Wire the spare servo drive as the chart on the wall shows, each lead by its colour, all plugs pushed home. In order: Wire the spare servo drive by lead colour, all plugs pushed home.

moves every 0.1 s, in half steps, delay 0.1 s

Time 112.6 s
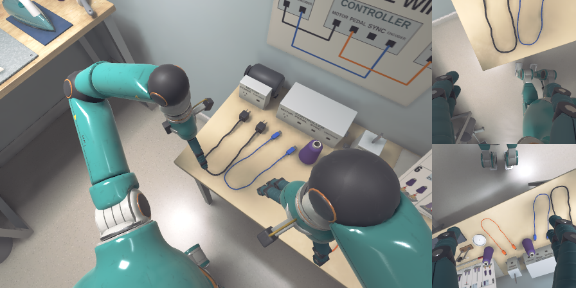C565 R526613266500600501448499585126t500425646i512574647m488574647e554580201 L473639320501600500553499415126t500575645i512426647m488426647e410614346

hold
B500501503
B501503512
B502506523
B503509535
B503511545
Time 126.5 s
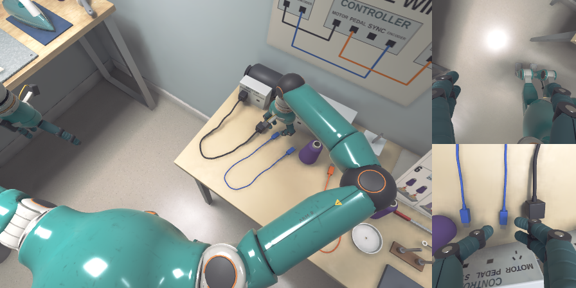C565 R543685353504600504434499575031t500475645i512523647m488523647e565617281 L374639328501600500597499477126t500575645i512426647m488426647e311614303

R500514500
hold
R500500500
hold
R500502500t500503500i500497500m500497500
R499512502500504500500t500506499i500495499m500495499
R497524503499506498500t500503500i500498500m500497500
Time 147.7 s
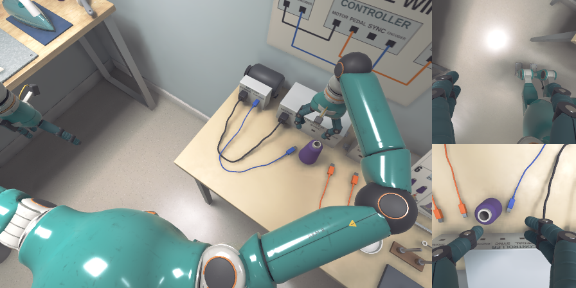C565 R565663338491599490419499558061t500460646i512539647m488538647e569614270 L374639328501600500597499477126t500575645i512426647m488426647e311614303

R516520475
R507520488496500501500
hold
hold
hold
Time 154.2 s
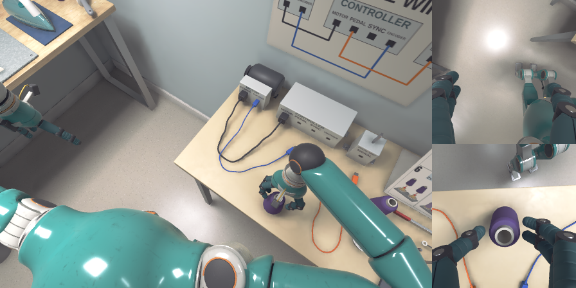C565 R534676290490599486420500559054t500464645i512535647m488535647e573617231 L374639328501600500597499477126t500575645i512426647m488426647e311614303

R509436518500502500500
R518446541501504498500t500508500i500491500m500492500
R530478568505508495500t500502500i500498500m500499500
R539504587507512494500t500507499i500495499m500495499
R540512590507514494500t500505500i500495500m500495500
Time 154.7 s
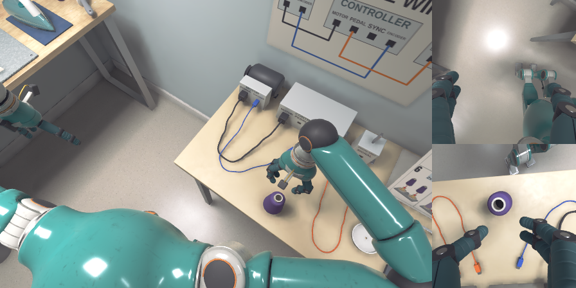C565 R539665301492599489422500563047t500467646i512531647m488532647e573615237 L374639328501600500597499477126t500575645i512426647m488426647e312614303

R540512590508516491500m500495500
R540514590509516489500t500504500i500496500m500496500
R540520589510516491500t500501500i500499500m500499500
R539532587510516491500t500506499i500495499m500496499e492498559
R536546575510514491500t500502500i500497500m500497500
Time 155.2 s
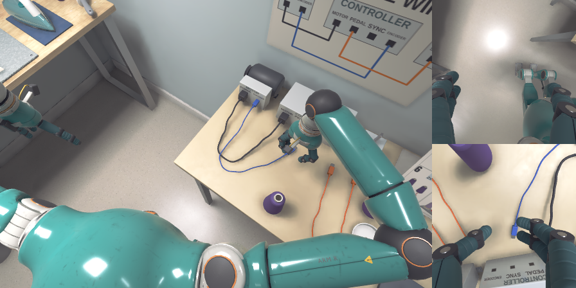C565 R550669325497600497433501574036t500473645i512526647m488527646e573615254 L374639328501600500597499477126t500575645i512426647m488426647e312614303

R527562559510514491500t500504499i500497499
R517570537507512494500t500509498i500493499m500493499
R510566520505508495500t500499500i500500501m500499500
R505554509505506496500t500497501i500502501
R501538502
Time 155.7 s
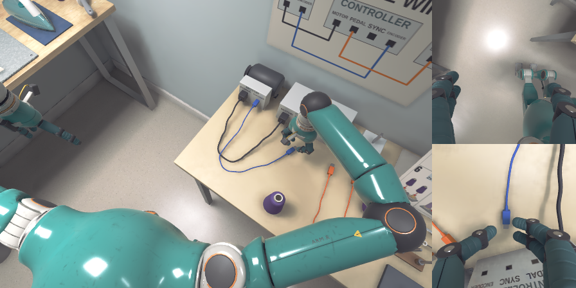C565 R556686337504600502441501581025t500479644i512521646m488521646e572617264 L374639328501600500597499477126t500575645i512426647m488426647e312614303

R499522498m500502501
hold
R500502500
hold
hold
R496512499499506498500t500501500i500498500m500498500
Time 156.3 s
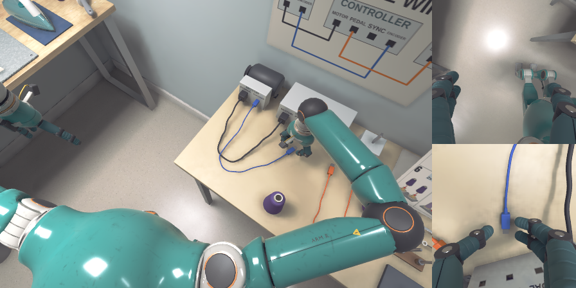C565 R555690337504600503442500581031t500476645i512524647m488524647e572619264 L374639328501600500597499477126t500575645i512426647m488426647e312614303

R494524500499510498500t500506499i500495499m500495499
R494528500500508500500t500502500i500498500m500498500
R498524501500506500500t500507498i500494498m500494498
R500520500t500501500i500498500m500498500
R500514500t500499501i500500501m500500501
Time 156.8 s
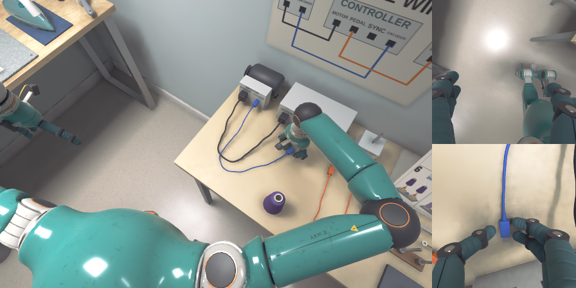C565 R555696337505600502447500585021t500481644i512519646m488519646e572620266 L374639328501600500597499477126t500575645i512426647m488426647e312614303

R500508500i500502501m500502501
hold
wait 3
R498500499t500504500i500496500m500495500
Rt500505500i500495500
Rt500505500i500495500m500495500
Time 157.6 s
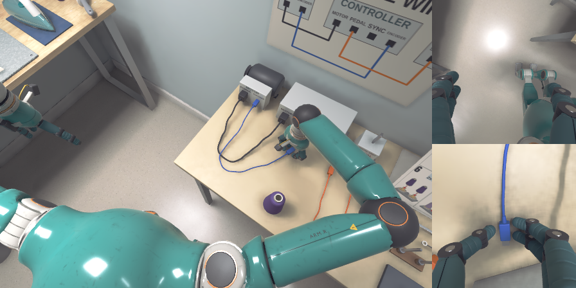C565 R554697337505600503447500585023t500480646i512520647m488520647e572621266 L374639328501600500597499477126t500575645i512426647m488426647e312614303

Rt500505500i500495500m500495500
Rt500505500i500495500m500495500
Rt500501500i500499500m500499500
Rt500510496i500493497m500493497
Rt500519490i500486493m500486493
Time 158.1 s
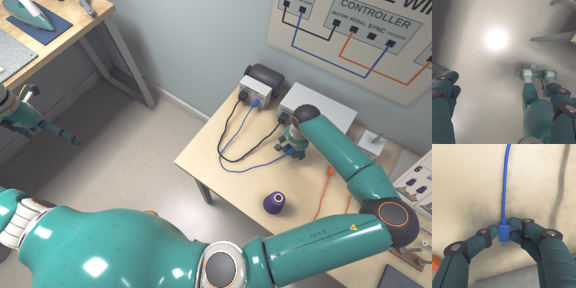C565 R554697337505600503447500585013t500484646i512515647m488515647e572621266 L374639328501600500597499477126t500575645i512426647m488426647e312614303

Rt500525486i500480491m500480491
hold
hold
R500482500t500523488
R504464499500498500500
